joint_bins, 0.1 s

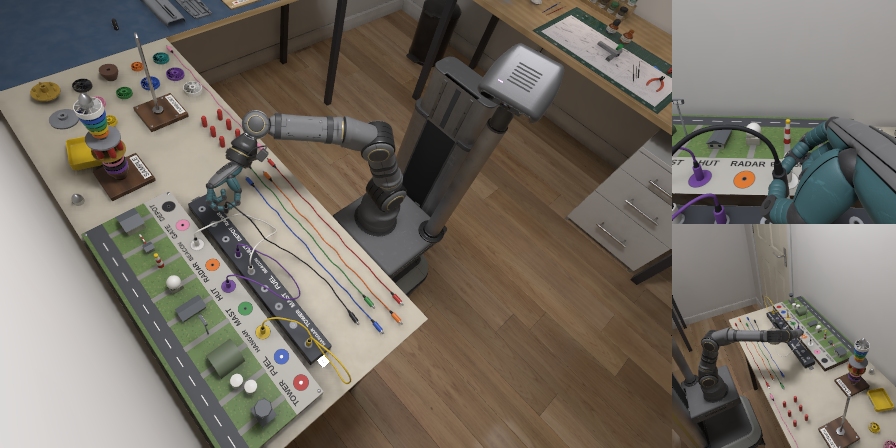R joints 10 13 -26 74 55 64 -10, 552 -116 128, 27 63 -73, 93 -36 4, 2, tips 15 28 90, 15 49 92, 6 38 53. Torso joints 231. Base. Camera 805 411 987, -43 -33 -84, -75 65 13

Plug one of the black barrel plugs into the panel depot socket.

129 129 131 139 140 121 120 0 128 128 128 128 128 128 128 128 129 128 128 128 128
